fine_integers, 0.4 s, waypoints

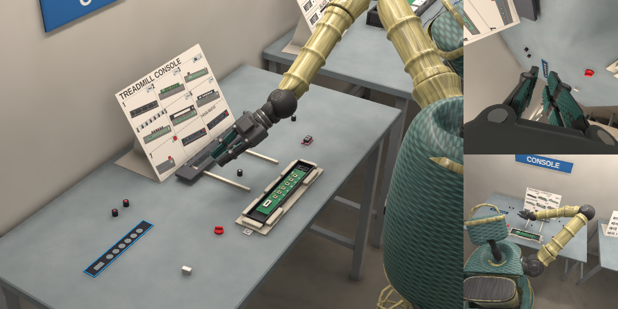R 677 -46 153, 60 60 -53, -80 48 -36, 20. Base. Camera 136 1309 1171, 29 -77 -57, -94 -35 0
67724,-4611,15296,-12306,17508,2018,1999,0,0,0

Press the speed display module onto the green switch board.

60181,-16913,10815,-16992,18566,3316,2000,3,1,-1
